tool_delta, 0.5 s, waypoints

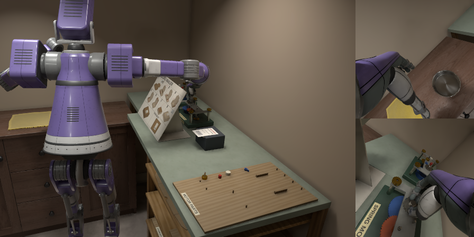R 103 610 1731, -2 100 5, -27 -6 96, 14, tips 15 31 124, 23 61 125, 6 60 124, -10 40 60. L -642 481 1694, 0 100 0, 10 0 -99, 96, tips 15 12 123, 21 -106 124, 4 -106 125, -13 -107 122. Base. Camera 725, 2 39 92, 100 -4 0

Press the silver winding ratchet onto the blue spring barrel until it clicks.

R501501501502500499486t501511497i499498499m499499499r500502497 L502498499500500500500 B500500500
